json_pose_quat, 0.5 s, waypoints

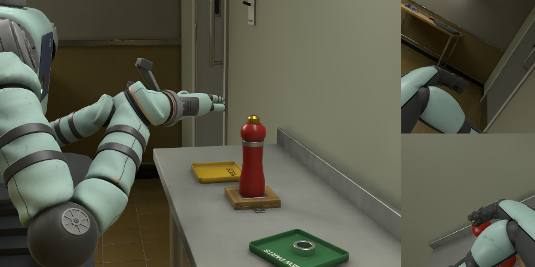R 400 -24 231, 14 98 -14, 99 -15 -5, 81, tips 13 -10 103, 18 89 104, 3 90 105. L 304 436 126, 78 57 -27, 59 -81 -2, 81, tips 13 10 103, 18 -89 104, 3 -89 105. Base. Camera 245 -1139 428, 14 96 -23, 99 -14 0
{"right": {"position": [0.400, -0.024, 0.231], "rotation": [0.440, -0.585, -0.480, -0.483], "gripper": 0.081, "thumb": [0.013, -0.010, 0.103], "index": [0.018, 0.089, 0.104], "middle": [0.003, 0.090, 0.105]}, "left": {"position": [0.304, 0.436, 0.126], "rotation": [0.195, -0.760, -0.238, -0.573], "gripper": 0.081, "thumb": [0.013, 0.010, 0.103], "index": [0.018, -0.089, 0.104], "middle": [0.003, -0.089, 0.105]}, "base": [0.000, 0.000, 0.000]}

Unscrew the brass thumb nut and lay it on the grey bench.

{"right": {"position": [0.400, -0.031, 0.231], "rotation": [0.442, -0.584, -0.479, -0.484]}, "left": {"position": [0.304, 0.430, 0.128], "rotation": [0.197, -0.759, -0.237, -0.573]}, "base": [0.000, 0.022, 0.033]}
